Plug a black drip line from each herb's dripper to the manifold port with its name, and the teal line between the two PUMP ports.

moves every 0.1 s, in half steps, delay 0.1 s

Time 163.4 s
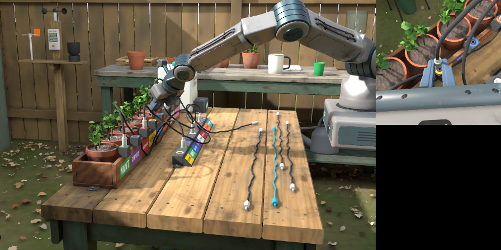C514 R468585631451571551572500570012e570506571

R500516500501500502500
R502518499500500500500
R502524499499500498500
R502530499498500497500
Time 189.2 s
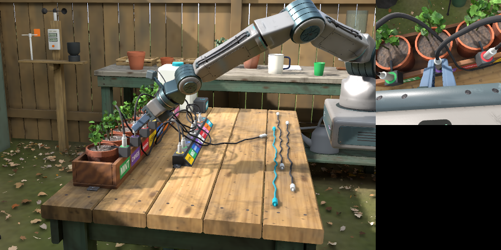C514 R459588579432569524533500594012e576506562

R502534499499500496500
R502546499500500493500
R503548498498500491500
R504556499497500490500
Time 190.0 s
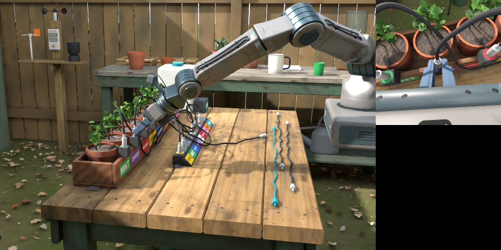C514 R459590580431569523533501594012e575508562

R502506499500500497500
R500498500502500499500
R500496500
hold
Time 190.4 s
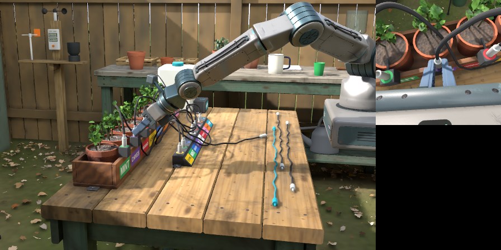C514 R459590580431569524533500594012e576508561

hold
R502498499500500500511
hold
R502500499
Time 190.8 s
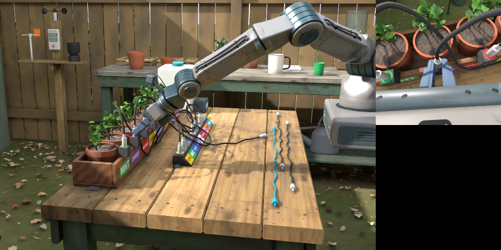C514 R459590579432569524533500594023e576508561

hold
hold
hold
hold
R500500500
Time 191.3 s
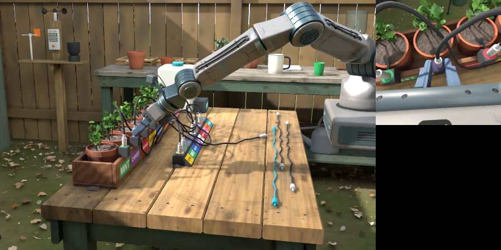C514 R459590579432569524533500594023e576508561

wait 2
R515486496
R530470493
R547444493
R558430501499498498500
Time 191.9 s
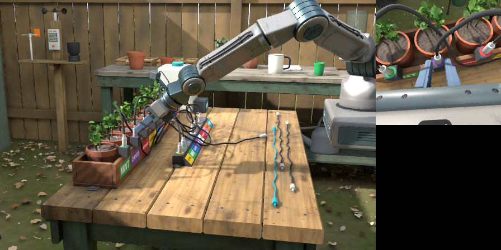C514 R464585578432569524533500595023e580501559

R567434527496494491500
R574450552494490482500
R574472567493484473500
R576490566492480469500
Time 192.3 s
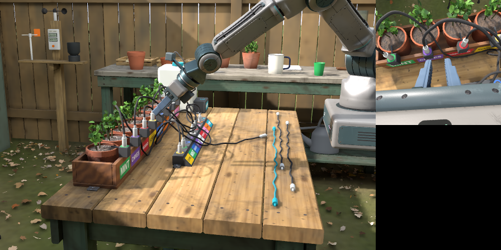C514 R479574586438577516526500597023e587478572

R575500564492478466500
R575500564494478465500
R573500565495478464500
R573500565497478465500
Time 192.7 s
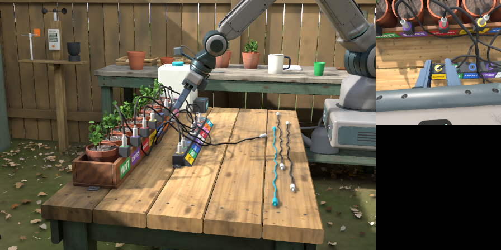C514 R494573599456590505510500599023e587465598

R573500565497478465500e510474577
R576500566498478464500
R575500564501478464500
R574500567501478464500
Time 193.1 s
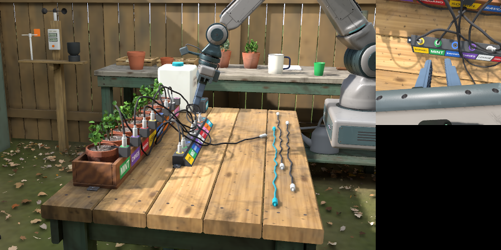C514 R508573611475597499496500600023e589461609

R573500565502478466500
R573498565504478465500
R573498565507480465500
R573500565508480467500
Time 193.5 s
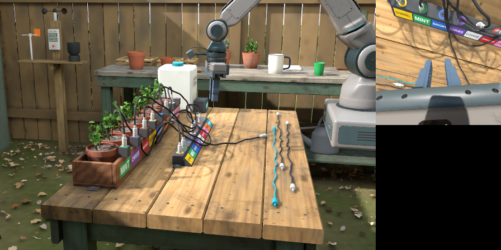C514 R524573626502600500479500598023e591459618

R573500565509478466500
R572502564511478467500
R569512563512478466500
R568526562513478468500
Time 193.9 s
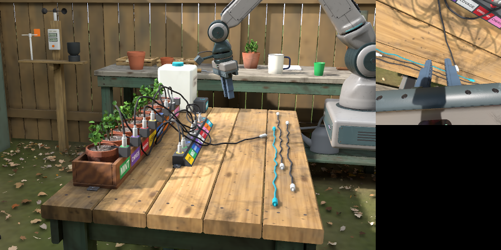C514 R537573638522597508465500594023e590459620

R559544553515478469500
R551560545515478469500
R547570540517478470500
R544572542519478471500
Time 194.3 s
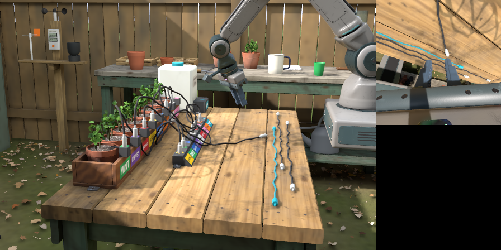C514 R550585650542587525449500586023e580467620

R545572541519478471500
R544574539520480473500
R543578538516482478500
R539578536512486486500
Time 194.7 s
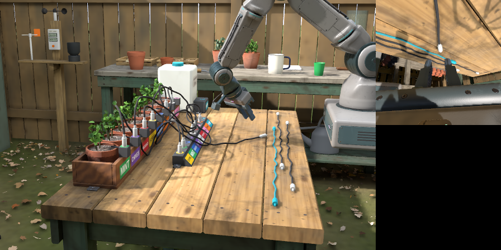C514 R558599657552575540439500579023e571477616

R531562529507492492500
R520544517
R510522507
hold
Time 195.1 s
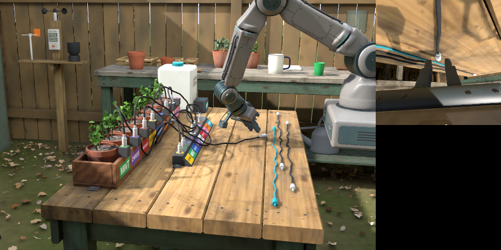C514 R564611662554571546435500576023e563489615

R500500500
hold
R501500502
R513504510
R527510523500502500500
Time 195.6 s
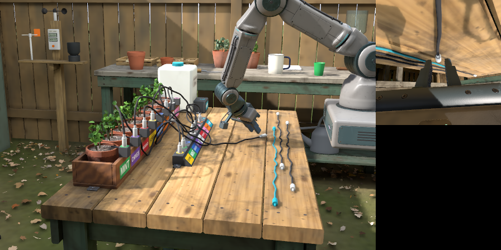C514 R565611663553571546435500576023e563489615

R537520530
R538526531502502499500
R528528521e488524501
R517524512e489522498
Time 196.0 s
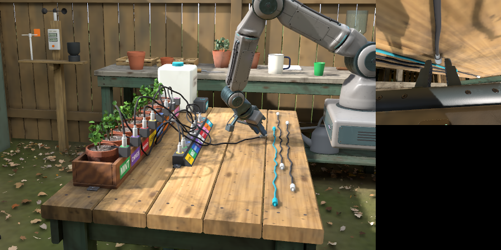C514 R572615668554570546436500577023e562492617

R506514505e494512499
Re498504501
hold
hold
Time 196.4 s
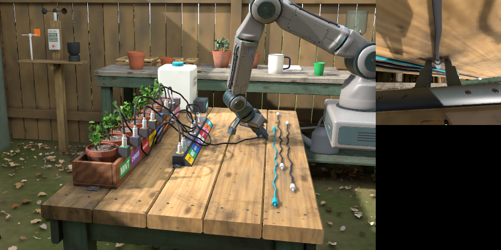C514 R573618669554570546436500577023e560495617

R500500500500500500477
hold
hold
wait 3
R496480498
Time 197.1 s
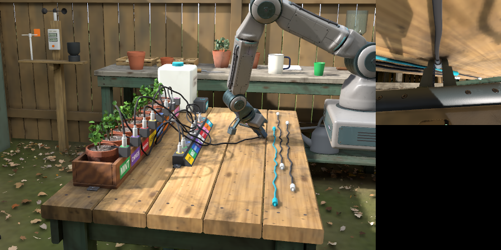C514 R573618669554570546436500577012e560495617

R492458496498504501500
R480436493495512506500
R469426488491520512500
R458424487489528518500
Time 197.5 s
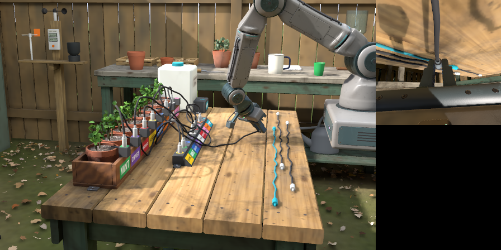C514 R571610668555572543438500579012e564488619

R452432483488530521500
R445448479487530522500
R437464475486530525500
R434480472489528528500
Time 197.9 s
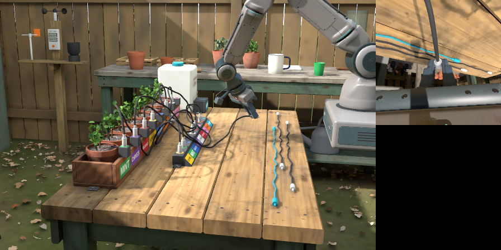C514 R561596665551582526455499590012e574475626

R434488472490526530500
R436494470491524532500
R435494473489524533500
R438494474491522534500
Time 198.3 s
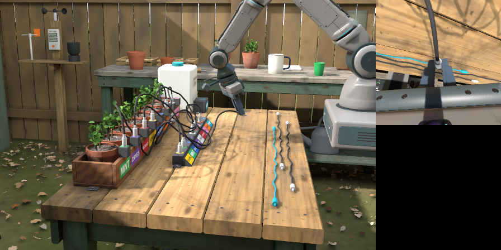C514 R548593659536593511474499596012e577471630

R441494474493520535500
R444494472495518536500
R444494472496518538500
R445494473499518538500
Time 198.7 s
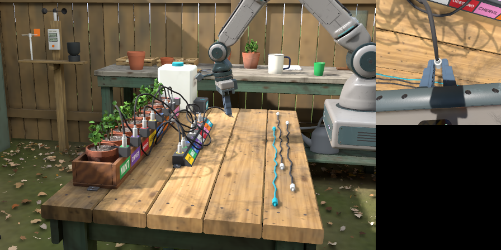C514 R534592652510600501490500599012e582467631

R449494475499516538500
R450494473499514538500
R451494474499514538500
R453496473501512539500
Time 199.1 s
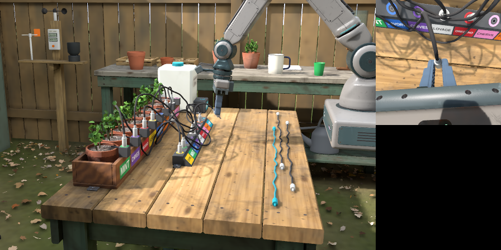C514 R524591648486599500500500600012e585464631

R455498473503512540500
R458498474503512540500
R458502477504510539500
R459510478504508539500
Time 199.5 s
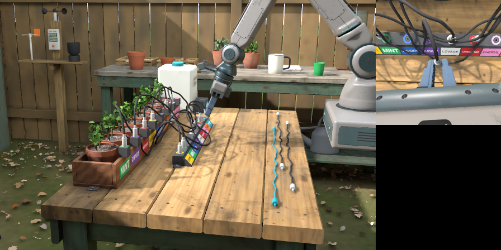C514 R515590642460591504509500600012e587463633

R460520480505508541500
R460534487506508538500
R458544494504506532500
R461544501503504520500
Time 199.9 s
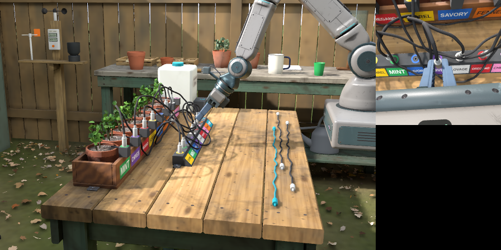C514 R506595638435575511516500599012e578473639

R469536505
R484520502
hold
hold
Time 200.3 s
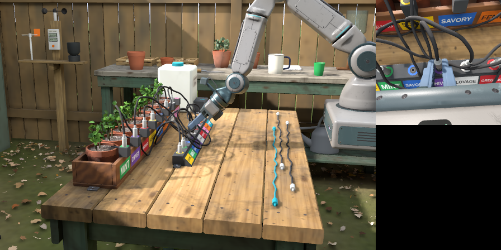C514 R500602638431571512517500598012e573479640

hold
R498500501
hold
hold
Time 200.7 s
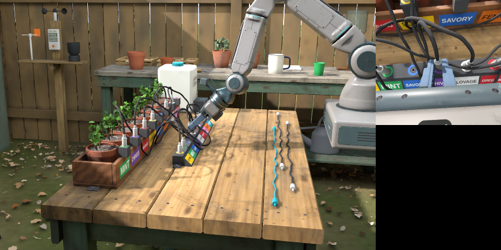C514 R500602638431571512517500598012e573479640

hold
hold
hold
hold
R502506499501500502500
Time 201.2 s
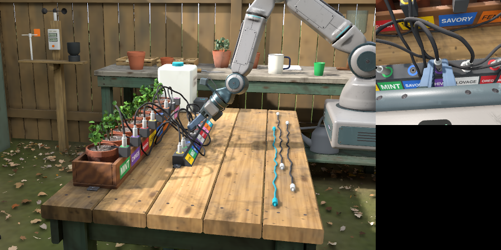C514 R500602638431571512517500598012e573479640

R502514499501500504500e491516514
R502518499
R501518502
R500518500
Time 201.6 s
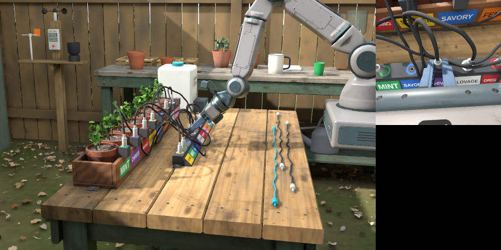C514 R501604638429570512517500598012e572481642

R500522500500500497500
R503526500499500496500
R503532500
R503536500498500494500
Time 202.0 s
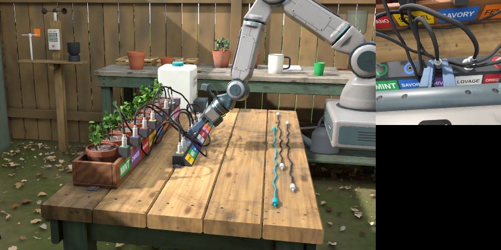C514 R501606638429569513517500598012e570483642

R503542500498500491500
R503542500
hold
R504524499
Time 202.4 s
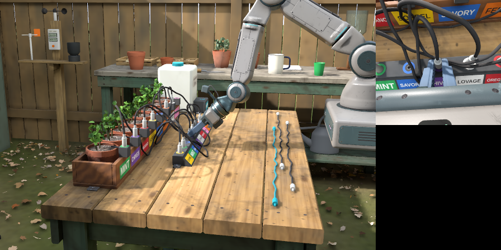C514 R500608639428568513517500598012e569485643

R502514499498500494500
R502506499
R502498499499500498500
R502496499
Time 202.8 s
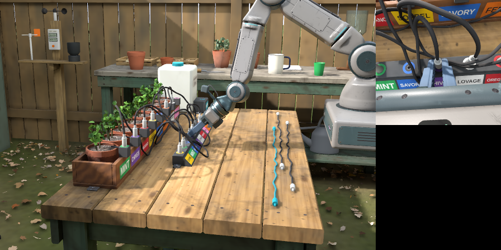C514 R500608639429569513517500598012e570485642

hold
hold
R502498499500500500511
hold
hold
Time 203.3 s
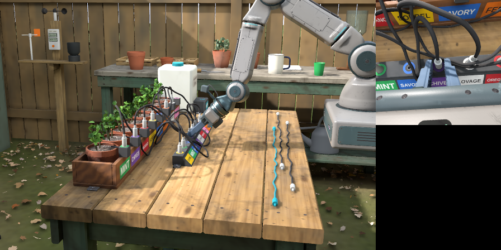C514 R501607638429569512517500598023e570484642

R501502502
hold
hold
hold
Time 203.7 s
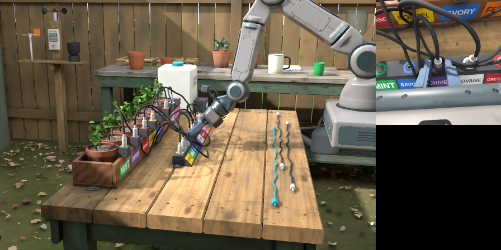C514 R501608638429569512517500598023e570484642

hold
hold
hold
hold
